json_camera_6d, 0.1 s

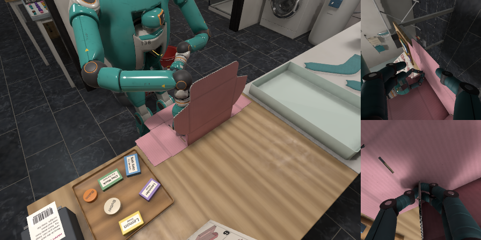R 22 51 833, 8 78 62, 99 -15 7, 0, tips 0 -8 144, 12 5 144, -12 5 145. L -38 -138 951, -24 93 -29, 50 38 78, 60, tips 0 39 146, 12 -38 146, -12 -37 147. Base. Camera 1480, -2 -66 -75
{"right": {"position": [0.022, 0.051, 0.833], "rotation": [-0.145, -0.602, 0.785, 0.986, -0.150, 0.068], "gripper": 0.000, "thumb": [0.000, -0.008, 0.144], "index": [0.012, 0.005, 0.144], "middle": [-0.012, 0.005, 0.145]}, "left": {"position": [-0.038, -0.138, 0.951], "rotation": [-0.833, -0.040, 0.552, 0.499, 0.377, 0.780], "gripper": 0.060, "thumb": [0.000, 0.039, 0.146], "index": [0.012, -0.038, 0.146], "middle": [-0.012, -0.037, 0.147]}, "base": [0.000, 0.000, 0.000]}

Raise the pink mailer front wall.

{"right": {"position": [0.022, 0.058, 0.843], "rotation": [-0.149, -0.608, 0.780, 0.987, -0.146, 0.074], "gripper": 0.000, "thumb": [0.000, 0.021, 0.125], "index": [0.012, -0.016, 0.133], "middle": [-0.012, -0.018, 0.132]}, "left": {"position": [-0.052, -0.129, 0.964], "rotation": [-0.855, -0.035, 0.518, 0.468, 0.379, 0.798], "gripper": 0.060, "thumb": [0.000, 0.039, 0.146], "index": [0.012, -0.037, 0.146], "middle": [-0.012, -0.037, 0.146]}, "base": [0.000, 0.000, 0.000]}
